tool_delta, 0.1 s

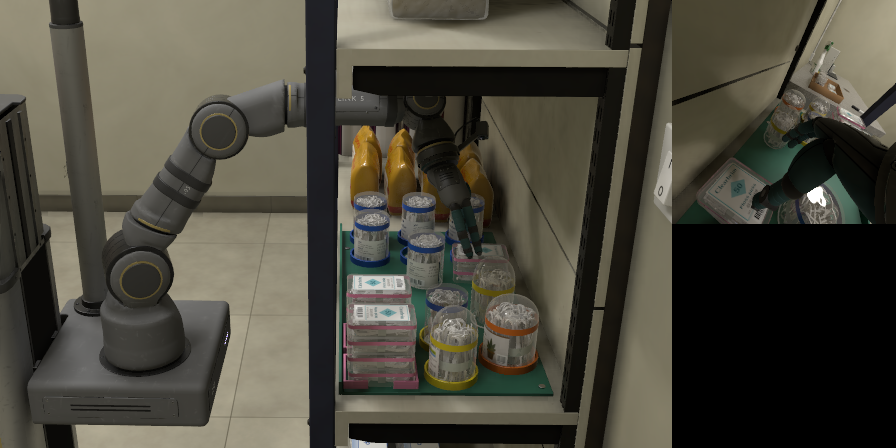R 206 548 1204, 35 94 -2, -5 0 -100, 74, tips 12 -4 104, 18 83 105, 4 83 105. Base. Camera 631, 0 40 92, 100 0 0

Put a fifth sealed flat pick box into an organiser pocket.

R512469517t500501500i500499500m500500500 B500500500
